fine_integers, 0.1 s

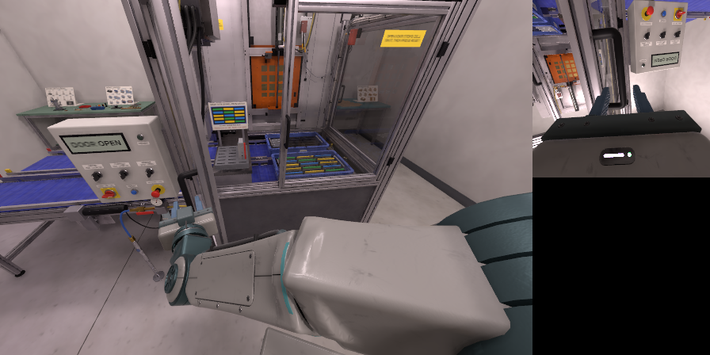R 279 471 1284, 75 65 -11, -65 76 1, 42. Base. Head 16 35. Camera 8 175 1615, 78 23 -58, 28 -96 0
27940,47131,128403,-5882,16068,5358,4173,0,0,0,2804,6193

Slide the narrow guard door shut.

28783,47804,128169,-5810,15886,5406,4173,2,1,1,2792,6192
